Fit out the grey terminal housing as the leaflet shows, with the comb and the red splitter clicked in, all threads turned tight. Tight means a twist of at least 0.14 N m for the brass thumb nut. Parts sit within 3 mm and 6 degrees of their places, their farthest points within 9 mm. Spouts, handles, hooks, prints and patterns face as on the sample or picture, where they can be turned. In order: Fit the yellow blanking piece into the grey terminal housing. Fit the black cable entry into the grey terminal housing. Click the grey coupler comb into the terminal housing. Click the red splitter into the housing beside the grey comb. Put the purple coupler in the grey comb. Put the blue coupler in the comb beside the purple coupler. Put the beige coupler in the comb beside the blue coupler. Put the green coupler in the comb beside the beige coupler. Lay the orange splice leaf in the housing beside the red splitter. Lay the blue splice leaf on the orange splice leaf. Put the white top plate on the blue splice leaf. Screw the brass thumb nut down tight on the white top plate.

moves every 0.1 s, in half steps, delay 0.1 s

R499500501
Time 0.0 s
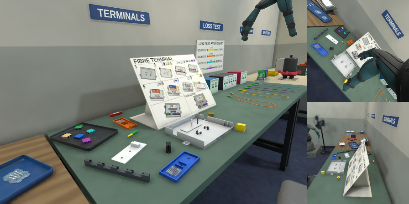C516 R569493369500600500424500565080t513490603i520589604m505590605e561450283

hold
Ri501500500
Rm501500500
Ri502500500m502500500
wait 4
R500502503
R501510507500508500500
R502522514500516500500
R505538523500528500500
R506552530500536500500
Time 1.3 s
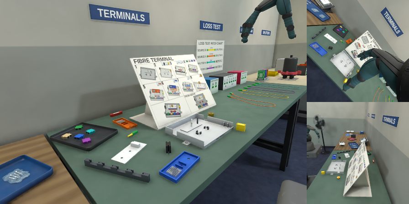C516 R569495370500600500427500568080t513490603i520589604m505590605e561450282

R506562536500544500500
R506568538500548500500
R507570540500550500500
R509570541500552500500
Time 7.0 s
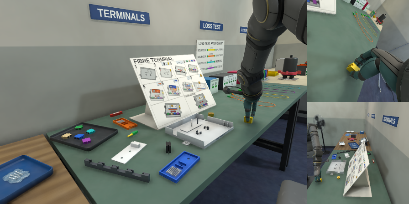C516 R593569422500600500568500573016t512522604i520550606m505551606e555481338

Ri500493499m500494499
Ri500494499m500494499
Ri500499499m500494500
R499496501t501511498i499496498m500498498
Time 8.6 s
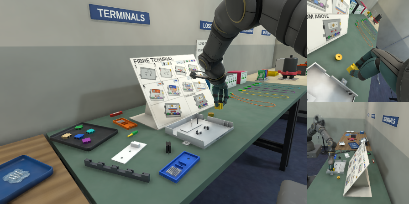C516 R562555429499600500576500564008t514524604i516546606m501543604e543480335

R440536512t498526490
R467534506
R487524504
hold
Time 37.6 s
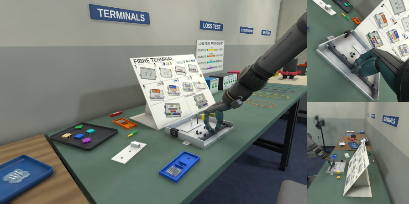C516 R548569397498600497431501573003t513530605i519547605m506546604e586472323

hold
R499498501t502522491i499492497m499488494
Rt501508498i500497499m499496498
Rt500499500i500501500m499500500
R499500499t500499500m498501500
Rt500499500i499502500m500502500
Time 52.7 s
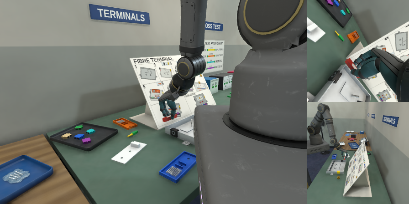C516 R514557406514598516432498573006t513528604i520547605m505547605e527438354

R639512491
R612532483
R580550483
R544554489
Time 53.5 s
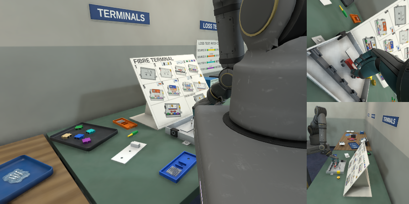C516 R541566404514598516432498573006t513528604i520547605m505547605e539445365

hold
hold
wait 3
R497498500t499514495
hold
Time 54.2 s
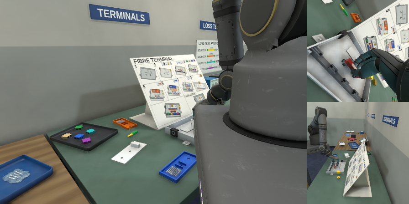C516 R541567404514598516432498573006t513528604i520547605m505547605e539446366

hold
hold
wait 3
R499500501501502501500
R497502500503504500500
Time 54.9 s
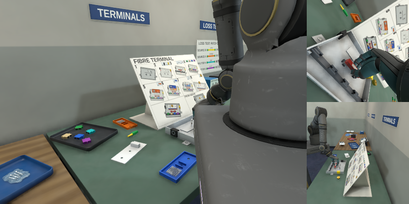C516 R541567404514598516432498573006t512528604i520547605m505547605e539445366

R499504499504504502500
R499506499
R500506500
R499508501
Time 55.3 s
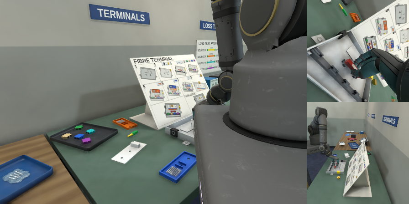C516 R541567404514597517433496574006t512528604i520547605m505547605e539446366

R497508500
R497508500
R499506499
R500504500
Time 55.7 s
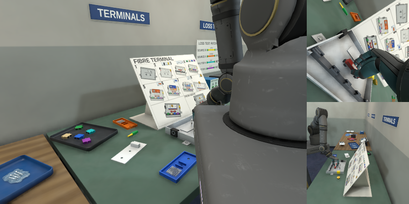C516 R541569404514597518433496574006t512528604i520547605m505547605e539447367

hold
hold
hold
hold
R499506499t501517494i498492496m500489494
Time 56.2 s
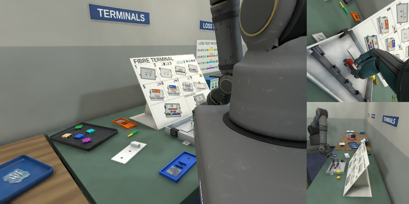C516 R541569404514597518433496574006t512528604i520547605m505547605e539448368

R499510499t502524490i497489495m499486492
R499514499t503525489i497488494
R499516499t503526489
Ri498488495
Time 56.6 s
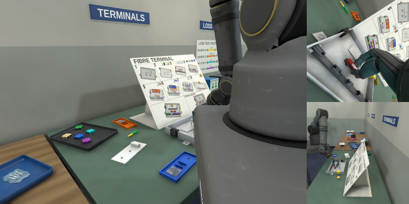C516 R541570405514597518433496574005t512528604i519546605m508546605e538449368

hold
hold
Rt503527488m496488494
hold
hold
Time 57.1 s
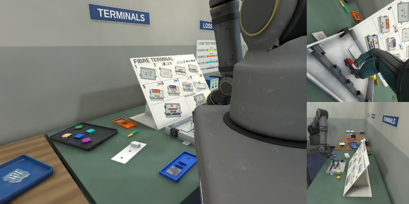C516 R541570405514597518434495575005t512528604i520546605m507546605e538449369

R499504499
R500496500
R500494500
hold
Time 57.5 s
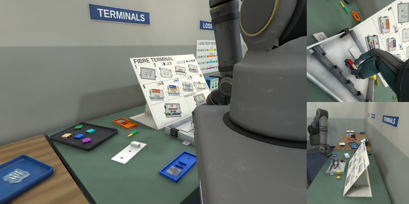C516 R540570404513597518433496574005t511528604i519546605m501546605e538449368

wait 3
R500496500500502500500t502514496i499494498m503493497
Rt499500500i500499500m500499500
R500498500t500499500i500501500m499501500
Rt500499500i500502500m499501500
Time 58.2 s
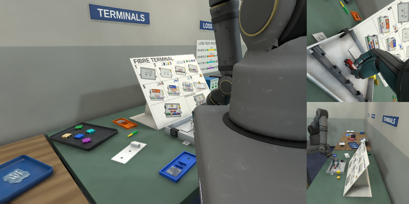C516 R541570405514598517434496575008t511526605i520547605m502547606e538449368

Rt500499499i500502499m499502499
Rt500498499i500503499m499503499
Rt500494500i500508500m501509500
Rt501495500m502508500
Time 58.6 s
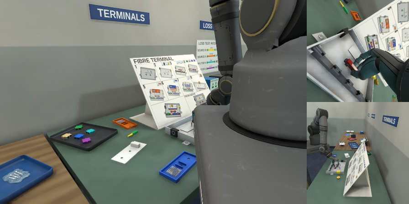C516 R541570404514598517434496575012t511525604i520550605m500550605e538449368

Rt501497500m504506500
R499496499i500503500
R499476499m503501500
R496452498500498500500
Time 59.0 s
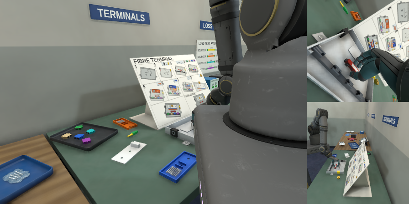C516 R541570404514598517434496575023t512521604i520557605m504557605e538448368

R483426497500494500500
R463412496499486501500t500497500i500504500m501504500
R430424492497474503500t500493500i500507500m500507500
R400448490494462503500
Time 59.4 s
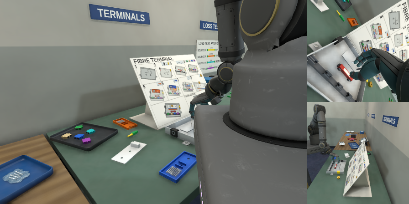C516 R538559404513598518431496572026t512520604i520559605m505559605e539440361

R377472486493454504500
R369488486493450504500
R365494484493448504500
R363498483491448503500
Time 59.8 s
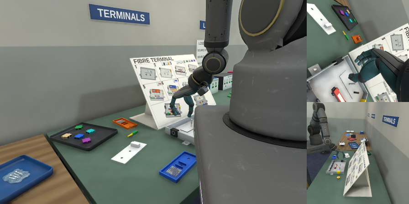C516 R520554402507598517416497554037t512514604i520564605m505564605e537436354

R363500483491448503500
R362500484491448503500
R362500484491448503500
R362500484491448503500
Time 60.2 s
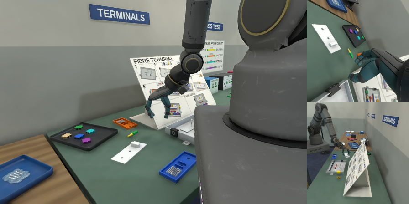C516 R498554400501599513404497529037t512514604i520564605m505564605e532437355

R362498484492448500500
R362498484492448500500
R363500483492450500500
R365500484492450500500
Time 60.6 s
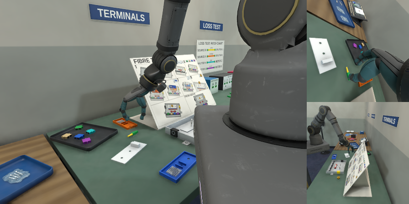C516 R477554397498600509400498501037t512514604i520564605m505564605e524441358

R363500483493448498500
R362500484492448497500
R363504483493448496500
R368512484493452496500
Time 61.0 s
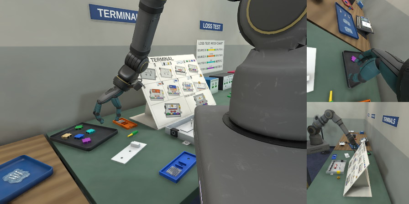C516 R455554395497600503404498474037t512514604i520564605m505564605e513449359

R389528486494458497500
R413542489496468498500
R446546493497480500500e471574516
R472542496
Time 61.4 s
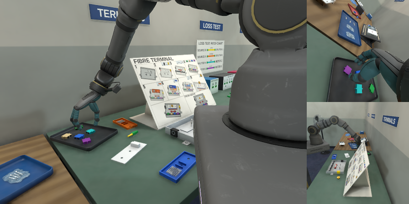C516 R439558393499600500412499453037t512514604i520564605m505564605e502463360

R489528500
hold
hold
hold
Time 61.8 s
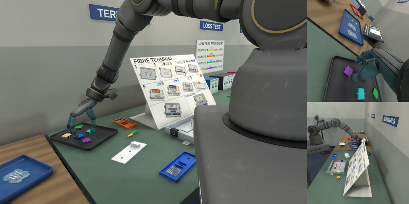C516 R436563392499600499413499451037t512514604i520564605m505564605e500470362

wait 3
R501500501
hold
hold
R503512500501498499500
R503524500
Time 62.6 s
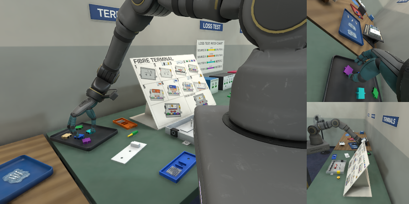C516 R436563393499600499413499451037t512514604i520564605m505564605e500470362

R501532499501496499500
R501534499
R501530499
R501528499
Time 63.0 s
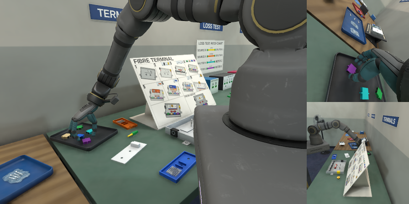C516 R437568393500600500414500449037t512514604i520564605m505564605e499473363

R500518500
hold
hold
hold
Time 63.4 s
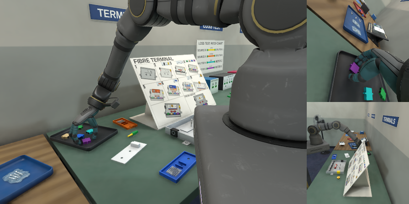C516 R437571393500600500414500449037t512514604i520564605m505564605e499475363

R500500500t501503500i500498500m500498500
R500498500t501505500i500496500m500495500
hold
Rt500504500i500496500m500496500
Rt500503500i500496500m500496500
Rt500503500i500496500m500496500
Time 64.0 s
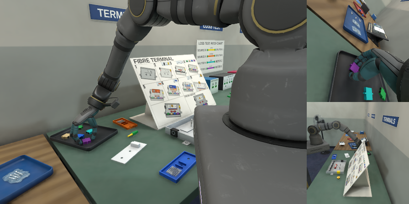C516 R437570393500600500414500449029t513518604i520560605m505559605e499475363

Rt500503500i500496500m500496500
Rt500503500i500496500m500495500
R500496500t500498500i500498500m501500500
R500476500t500505499m500498499
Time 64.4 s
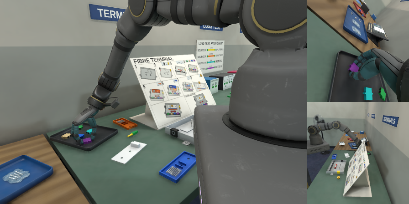C516 R437570393500600500414500449023t513520604i520556605m505555605e499475363

R503452500t501512497i499496499m500496498
R513424502500504500500t501518495i499494498m499493497
R532408505500510500500t501516496
R569418509500522500500i499492498m500492497
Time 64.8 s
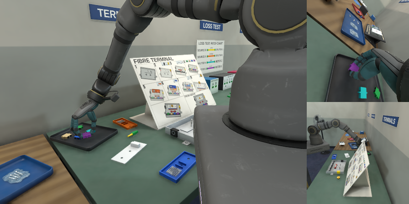C516 R438563393499600500413500450021t513522604i520556605m505555605e499470362

R606442513500534500500e567398492
R632470516499542499500e578408498
R647486516499546499500
R651496515499548499500
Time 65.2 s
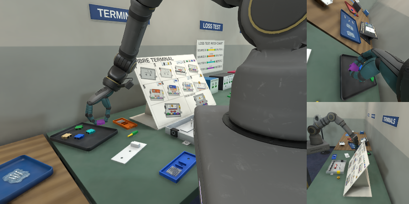C516 R453554395499600500406499466021t513522604i520555605m506555605e508455360

R652498516499548499500
R652500516499548499500
R651500518499548499500
R651500518499548499500
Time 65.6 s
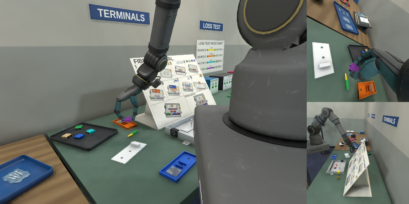C516 R477554397499600500400499491021t513522604i520555605m506555605e520445360

R651500518499548499500
R651500518497548497500
R651500518497546497500e561482495
R649500516499546499500
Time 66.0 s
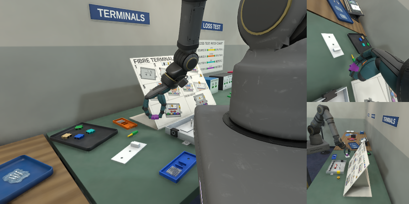C516 R500554400500600499401500517021t513522604i520555605m506555605e530440359

R651500518499548499500
R649500516499548499500
R651500518499548499500
R651500518499548499500
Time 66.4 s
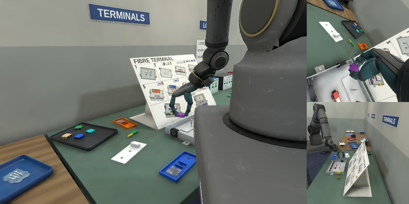C516 R524554403500600499409500541021t513522604i520555605m506555605e539439358

R651500518499548499500
R649506519499548499500
R642514518499546499500
R616534515499538499500
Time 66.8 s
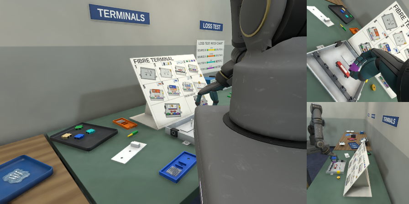C516 R547554406499600498423501563021t513522604i520555605m506555605e546439360

R583552510500526500500
R546556506501514499500e533542535
R521548502e525534526
R506532500
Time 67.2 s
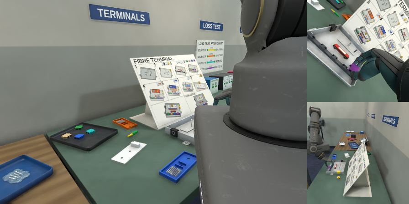C516 R561561407499600498432501574021t513522604i520555605m506555605e552445365

hold
hold
hold
hold
